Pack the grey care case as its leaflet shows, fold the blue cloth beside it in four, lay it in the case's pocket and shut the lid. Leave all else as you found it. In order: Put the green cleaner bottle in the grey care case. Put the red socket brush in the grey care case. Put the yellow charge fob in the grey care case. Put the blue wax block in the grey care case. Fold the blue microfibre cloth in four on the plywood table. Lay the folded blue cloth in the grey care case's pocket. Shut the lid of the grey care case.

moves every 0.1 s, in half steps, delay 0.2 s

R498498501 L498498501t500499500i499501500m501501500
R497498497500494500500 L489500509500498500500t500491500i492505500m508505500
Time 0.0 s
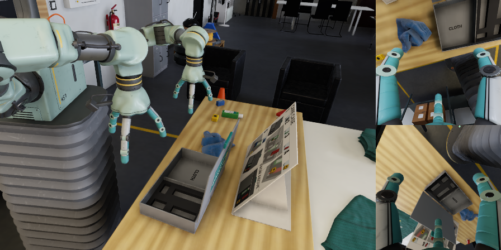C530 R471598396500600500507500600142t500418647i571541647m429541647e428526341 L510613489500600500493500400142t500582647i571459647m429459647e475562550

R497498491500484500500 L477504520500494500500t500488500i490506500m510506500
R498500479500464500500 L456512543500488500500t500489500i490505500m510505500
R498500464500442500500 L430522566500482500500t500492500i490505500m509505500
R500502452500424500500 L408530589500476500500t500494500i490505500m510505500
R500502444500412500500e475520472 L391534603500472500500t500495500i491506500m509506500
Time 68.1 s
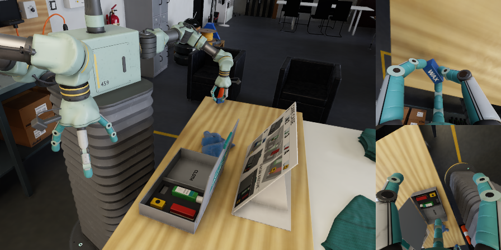C530 R444599383500600500464500593142t500418647i571541647m429541647e374530376 L556668615500600500551500414035t500506645i531483646m470483647e495575624

L445470339501486502500e519498491
L443472336502486501500e534502483
L441472336502486501500t500494497i488505497e549504475
L439472337504486501500e565506465
L439472337503484503500
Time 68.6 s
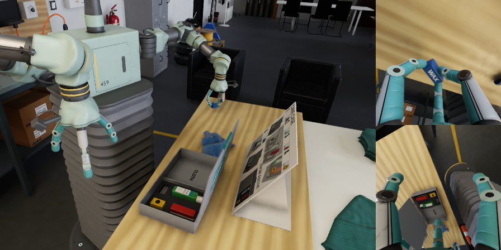C530 R444599383500600500464500593142t500418647i571541647m429541647e374530376 L546662585498600502558503419035t500506645i531483646m470483647e495574624

L441472338503484503500
L441472336501484502500
L443474338502486501500
L443478336504484501500
L443484336504484501500e630508356
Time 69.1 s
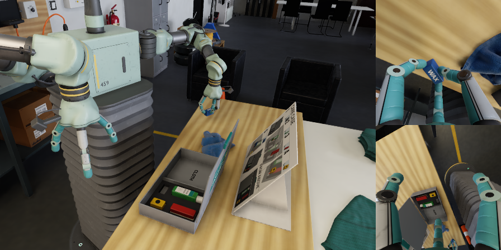C530 R444599382500600500464500593142t500418647i571541647m429541647e374530376 L535657553497600505566506425035t500506646i531482646m470483647e511575614

L441488336503482503500e625506337
L443492336503480503500
L443494336504480501500
L444496334506480502500
L444496334506480502500
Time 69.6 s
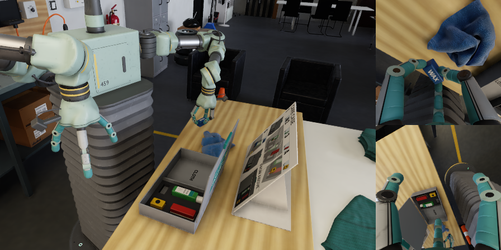C530 R444599382500600500464500593142t500418647i571541647m429541647e374530376 L525655521495600507574508433035t500506646i531482646m470483647e535577588

L443496332504480501500
L440496335504480501500t500495498m513505496e525524303
L437498336504482501500e508520304
L435498338504482501500
L432500339504482501500
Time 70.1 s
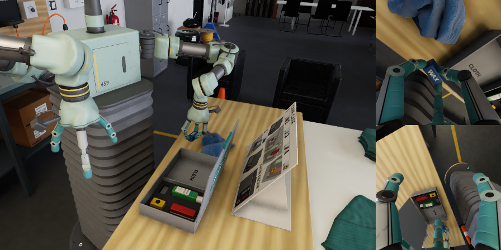C530 R444600382500600500464500593142t500418647i571541647m429541647e374530376 L514655489493599510582511444035t500507646i531483646m470483647e547582549

L430498340504482501500
L427500342504482501500
L427500344504482501500
L430502347504482501500
L437510366502486501500
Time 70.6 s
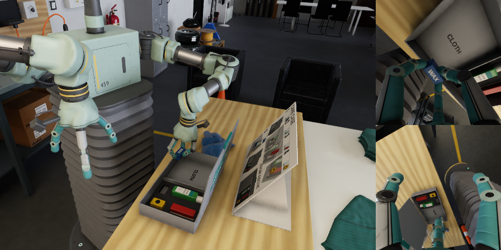C530 R444600382500600500464500593142t500418647i571541647m429541647e374530376 L501655457491599513588514455035t500507646i531483646m470483647e543586513

L448518390502488499500
L464524426
L479526458500494500500
hold
L499510496
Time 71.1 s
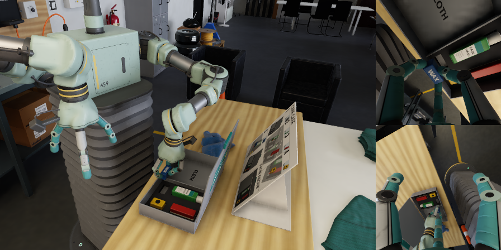C530 R444600382500600500464500593142t500418647i571541647m429541647e374530376 L491658434490598515592515463035t500507646i531483646m470483647e529589488

L499502502498500499500
L499500502
hold
hold
hold
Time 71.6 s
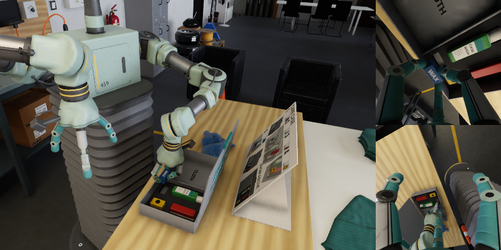C530 R444600382500600500464500593142t500418647i571541647m429541647e374530376 L490660433490598514592515464035t500507646i531483646m470483647e528591486

hold
L502498507
hold
hold
hold
hold
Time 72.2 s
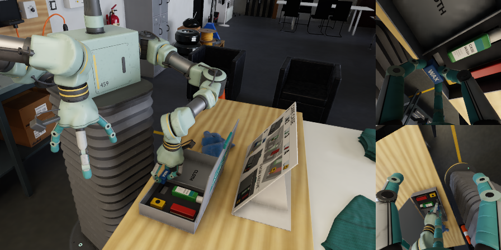C530 R444600382500600500464500593142t500418647i571541647m429541647e374530376 L490661433490598514592515464035t500507646i531483646m470483647e528591486

L499514502
L500530500
L500544500
L501548498498498499500
L498544499
L498538499
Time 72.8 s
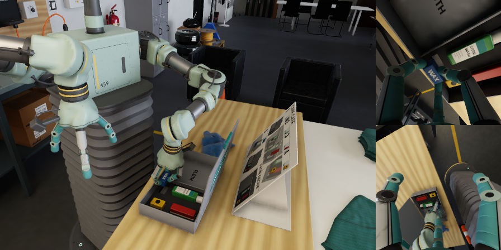C530 R444600382500600500464500593142t500418647i571541647m429541647e374530376 L491664433490598514592515464035t500507646i531483646m470483647e527593486

L499524502
L499512502
L502502499
L503498497
L501498498498500493500
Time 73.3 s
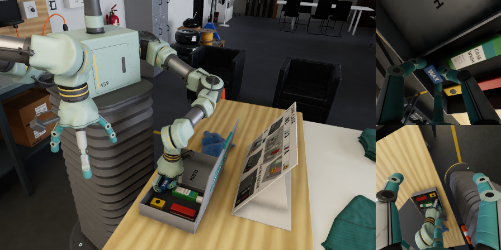C530 R444600382500600500464500593142t500418647i571541647m429541647e374530376 L491672432490599514592514464035t500507646i531483646m470483647e526598486

L498498499494500486500
L495498503491502481500
L494500505490502478500
L494508505491502483500t500496498
L496514507493500488500
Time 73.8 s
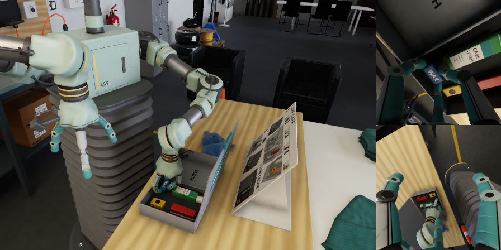C530 R444600382500600500464500593142t500418647i571541647m429541647e374530376 L490672431495599512593509464035t500506646i531482646m470483646e525597485

L496514505
L499508504
hold
hold
Lt500504500i504498500m496498500
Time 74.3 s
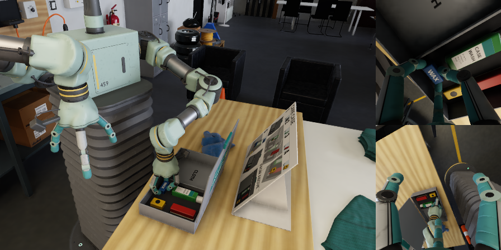C530 R444600382500600500464500593142t500418647i571541647m429541647e374530376 L490674432503600508593500464035t500507646i531482646m470483646e524598485

hold
Li504497500m496497500
L499500504t500504501i504496501m495496501
Lt500502501i505496501m495495501
Li505496501m495496501
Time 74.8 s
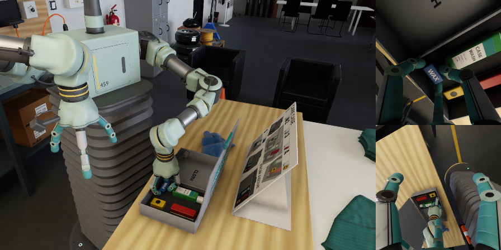C530 R444600382500600500464500593142t500418647i571541647m429541647e374530376 L490674432503600508593500463041t500510646i533481646m468482646e525598485

hold
hold
hold
hold
hold
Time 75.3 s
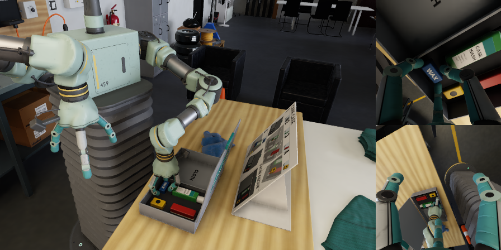C530 R444600382500600500464500593142t500418647i571541647m429541647e374530376 L490674432503600508593500463046t500512647i535478647m466479646e524598485

hold
hold
L499492502i500501500m499500500
L499480502i500501500m499500500
L498462501500504500500t500501500i501499500m499499500
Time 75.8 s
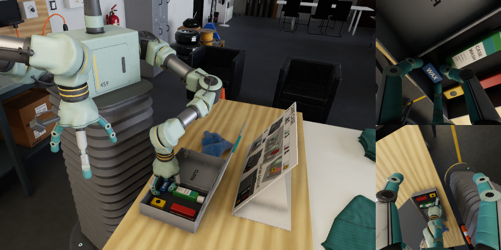C530 R444600382500600500464500593142t500418647i571541647m429541647e374530376 L490674432503600508593500463046t500512647i536478647m466479646e525598485

L496446499500510500500t500503500i502498500m498498500
L496446501499526502500t500508500i505497500m495497500
L496452501499544504500t500524500i512494500m488494501
L495456503498566506500t500527500m489495501
L496452501500580506500i506497499m494497500
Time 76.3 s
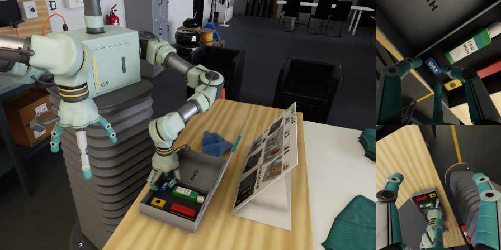C530 R444600382500600500464500593142t500418647i571541647m429541647e374530376 L490667431503600507590500457056t500518647i539476647m463477646e525593484

L494436498500590506500i500501500m499500500
L494422494498594506500i496502500m503502500
L494412494498596508500t500501500i495503500m504503500
L495408496498596508500i494503500m505503500
L496412499498594506500i494504500m506503500
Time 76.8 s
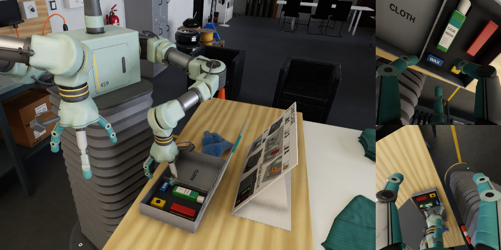C530 R444600382500600500464500593142t500418647i571541647m429541647e374530376 L489656430503600505554503416081t500542647i545474647m456474647e527582483

L496418501499588504500i495503500m505503500
L498432501499572504500
L498450501499554504500i498501500
L499468502499532502500
hold
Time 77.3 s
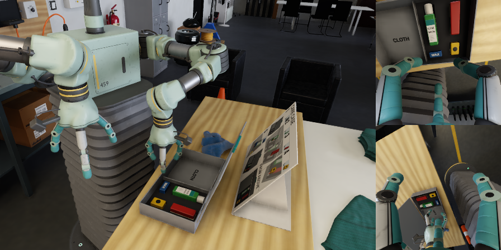C530 R444600382500600500464500593142t500418647i571541647m429541647e374530376 L488640429502600503499503400071t500543647i538478647m462478647e527567483

hold
hold
hold
B500501501
B497508506
L499498504 B491521515
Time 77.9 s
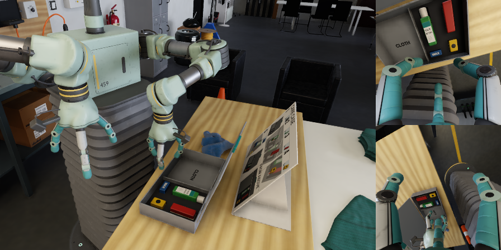C530 R444600382500600500464500593142t500418647i571541647m429541647e374530376 L488638429501600503489503401070t500543647i538478647m463479647e527564484

B485535525
B481546534
B478553539
B478554539
B480549535
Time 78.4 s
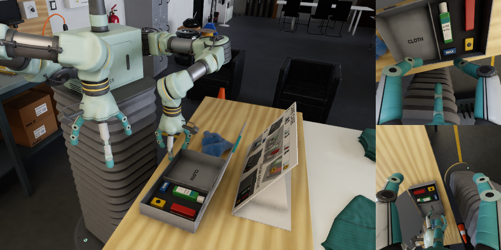C530 R455600397500600500458500591142t500418647i571541647m429541647e387530388 L496638447501600503495503400070t500543647i538478647m463479647e533563506

B484538528
B490524518
B496510508
B499510507
B500522515
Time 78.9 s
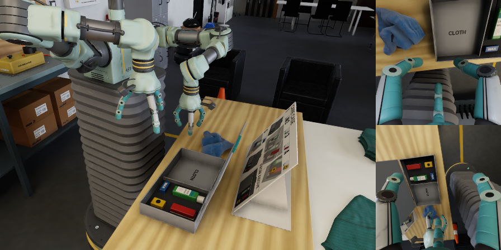C530 R474599429499600499448501585142t500418647i571541647m429541647e406531408 L509637483501600502507502400070t500543647i538478647m463479647e537564541

B500538526
B499550533
B499557537
B498559538
B499553535
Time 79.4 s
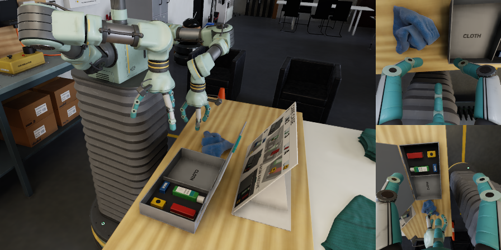C530 R487600441500600501442499582142t500418647i571541647m429541647e423529421 L518638498501600504514504401070t500543647i538478647m463479647e544564564

B499542528
B499528519
B499512509
hold
hold
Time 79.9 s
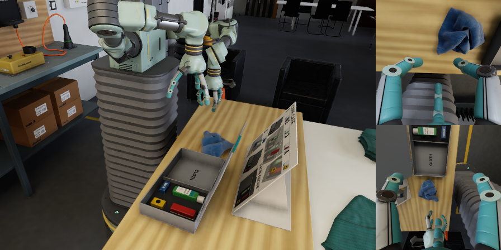C530 R509599476500600499433500574142t500418647i571541647m429541647e445531443 L534638535500600502525502403070t500543647i538478647m463479647e551564597

hold
hold
hold
hold
hold
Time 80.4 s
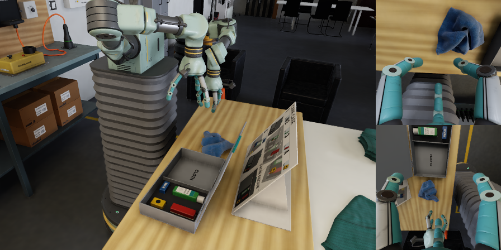C530 R509600473500600500433500574142t500418647i571541647m429541647e446530444 L533638533500600503525503403070t500543647i538478647m463479647e551564599

hold
hold
hold
hold
hold
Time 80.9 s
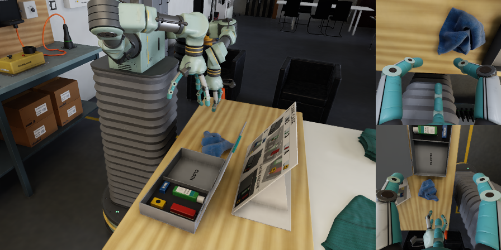C530 R509600474500600500433500574142t500418647i571541647m429541647e446531444 L533638534500600503525503403070t500543647i538478647m463479647e551564599

hold
R497506503e504510499 L497506503e499512496
R498524501e504526499 L498524501e499528496
R498544501e504544499 L498542501e499546496
R498556501e506556500 L499556502e499558498
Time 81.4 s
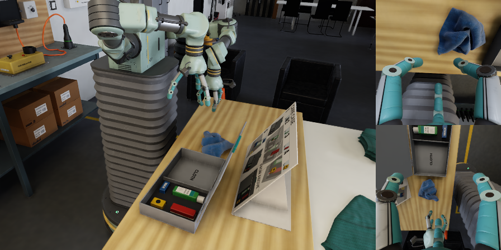C530 R509600475500600500433500574142t500418647i571541647m429541647e446530444 L534638534500600503525503403070t500543647i538478647m463479647e551564599

R499554502e506558502 L499556502e501560498
R499542504e503552503 L499544504e498552499
R499524504 L499526504
hold
hold
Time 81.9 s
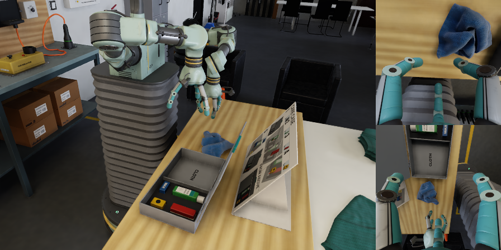C530 R509610474500600500433500574142t500418647i571541647m429541647e446540444 L533648534500600503525503403070t500543647i538478647m463479647e551574599

hold
hold
L498500501500502500500t500499500m501501500
L498506501500508500500t500490500i492505500m508505500
L498516501500520500500t500488500i489506500m511506500
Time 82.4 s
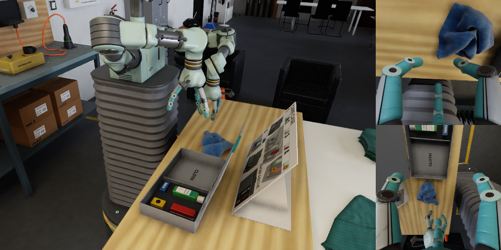C530 R509611474500600500433500574142t500418647i571541647m429541647e446542444 L533649534500600503525503403070t500543647i538478647m463479647e551575599

L496534499498538501500t500488500i489506500m511506500
L497550497498554501500t500494500i495503500m505503500
L497562495496566501500t500499500
L497564495496570501500t500495498i494504498m507504498
L497554497496562501500t500499500i498501500m502501500
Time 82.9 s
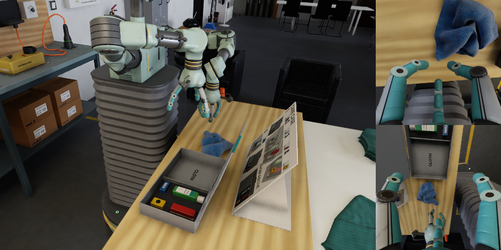C530 R509611474500600500433500574142t500418647i571541647m429541647e446542444 L533655533500600502505502400044t500529647i527485647m474485647e551577598

L497540497498546501500
L498524499498528501500
hold
hold
hold
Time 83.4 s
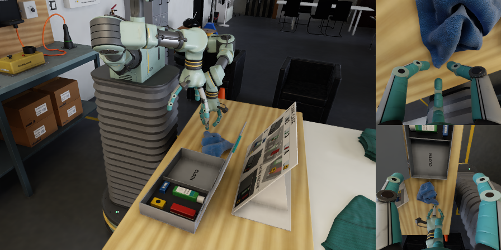C530 R509611474500600500433500574142t500418647i571541647m429541647e446542444 L533664532500600500471500404040t500528647i525486647m476486647e550583597

hold
L492514506501518498500t500496500i496502500m503502500
L486530510501536498500t500493498i492505497m508505497
L481550513501546498500t500497500i497502500m503501500
L484558512500546500500t500493498i492505497m508504497
L487558509500534500500t500501501i501499501m498499501
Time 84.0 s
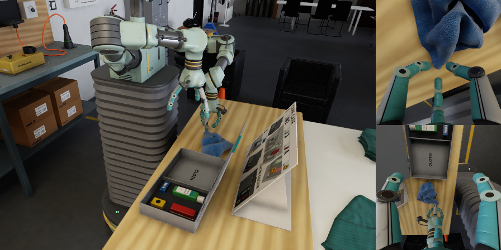C530 R509611474500600500433500574142t500418647i571541647m429541647e446542444 L532666533500600500463500407033t500524646i521488646m479488646e550584596

L492550506i502499501
L496540505
L499528504
L499518504
hold
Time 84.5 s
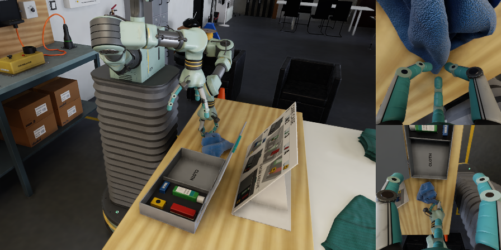C530 R509611474500600500433500574142t500418647i571541647m429541647e446542444 L530677534500600500444500417030t500523647i520489646m480489646e550590595

hold
Lt500501500
Li501499501
hold
Lt500496500i498501501m503502500
Li497502501m504502500
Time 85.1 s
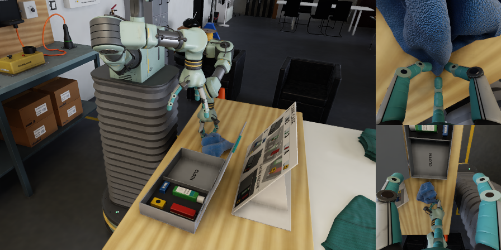C530 R509611474500600500433500574142t500418647i571541647m429541647e446542444 L531679534501600500444500417031t500523646i520488646m479489646e550591595

L497502503t500495500m504502500
L497502503t500495500i496502500m504502500
Lt500495500i496502500m504502500
Lt500495500m504502500
Lt500495500i497502501m504502500
Lt500495500i497502501m504502500
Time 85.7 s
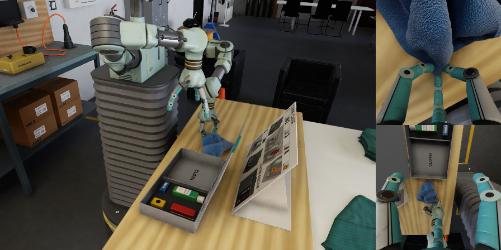C530 R509611474500600500433500574142t500418647i571541647m429541647e446542444 L531679534501600500444500417019t500517647i515491646m485491647e550591595

L498504506t500495500i497502501m504503500
Lt500494500i496503500m505503500
L498504506t500494499i496503500m505503499
L498504506t500493499i495503500m506504499
L498504506t500497499i499501500m506504499
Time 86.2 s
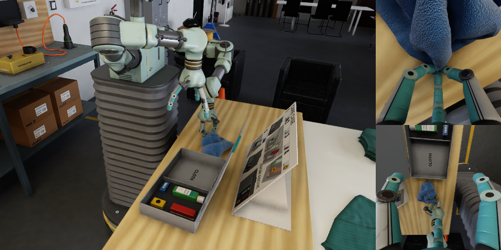C530 R509611474500600500433500574142t500418647i571541647m429541647e446542444 L530679533501600500444500417009t500512648i511493647m489493647e550591595

L498504506i499501499m507505498
L498504506t500489495i490506495m511507494
L499502504t500478487i476514483m524514482
Lt500468478i465520470m535520468
Lt500467476i463520466m537522463
Li465520469
L499502504m537521464
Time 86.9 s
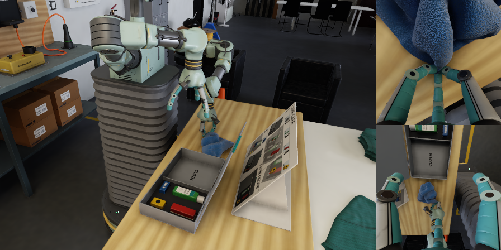C530 R509611474500600500433500574142t500418647i571541647m429541647e446542444 L530678534500600500444500417004t500509648i509496646m491495648e550591595

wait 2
Rt500508500i493496500m507496500 L503486509501492498500
Rt500512500i490494500m510494500 L510464516503480497500
Rt500511500i490495500m510495500 L520426529507462496500
Rt500508499i491495499m509495499 L529392540511446493500
Rt500506500i491495500m509495500 L537364551512434489500m535521465
Rt500505500i491494500m509494500 L539350556513426485500
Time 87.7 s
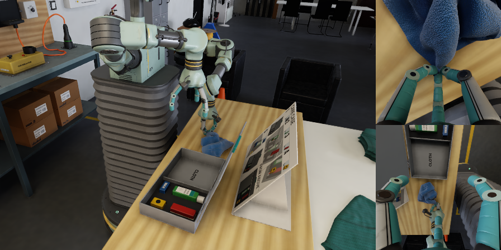C530 R509611474500600500433500574125t500429647i561535647m439535647e446542444 L532675535501600502451502413002t500509647i507496645m492495647e550588596

Rt500506500i490494500m510494500 L541350558516422482500
Rt500507500i490494500m510494500 L543356559519420479500
Rt500508500i490494500m510494500 L543370559523418472500
Rt500508500i490494500m510494500 L545382560526416464500
Rt500508500i490494500m510494500 L545394560528416456500
